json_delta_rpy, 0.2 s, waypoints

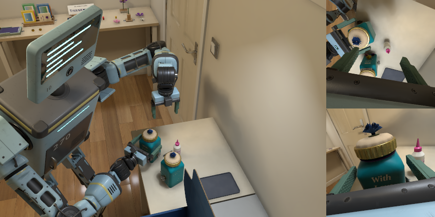R 329 253 101, 8 100 0, 100 -8 0, 110. L 377 316 262, -1 1 -100, 65 76 0, 94. Base. Camera 865 -534 1139, -38 65 -65, 86 51 1

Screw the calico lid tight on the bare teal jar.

{"right": {"position": {"x": 0.1, "y": 0.2, "z": -0.3}}, "left": {"position": {"x": 0.1, "y": -0.2, "z": 0.3}}, "base": {"forward": 0.0, "left": -0.1, "turn_left": 0.0}}
